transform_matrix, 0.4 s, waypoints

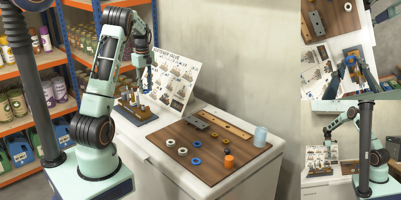R 461 340 189, -1 0 -100, -100 0 1, 38. Base. Camera -235 -722 784, 50 73 -46, 81 -59 -7
matrix: -0.004 -1.000 -0.007 0.461 -1.000 0.004 -0.005 0.340 0.005 0.007 -1.000 0.189; gripper: 0.038
base: 0.000 0.000 0.000

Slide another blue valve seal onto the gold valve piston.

matrix: -0.003 -1.000 -0.004 0.448 -1.000 0.003 0.001 0.440 -0.001 0.004 -1.000 0.201; gripper: 0.029
